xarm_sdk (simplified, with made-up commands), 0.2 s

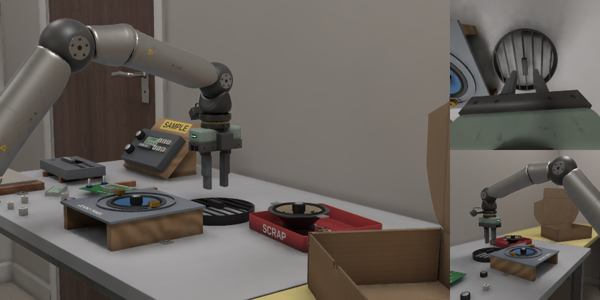R 635 27 75, 0 0 -100, 100 0 0, 34. Camera -320 -1270 408, 60 79 -16, 80 -60 0
arm.set_servo_cartesian([634.8, 26.6, 75.4, 179.9, 0.1, 89.9])
arm.set_gripper_position(261)

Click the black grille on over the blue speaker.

arm.set_servo_cartesian([634.8, 26.6, 69.4, 179.9, 0.2, 89.8])
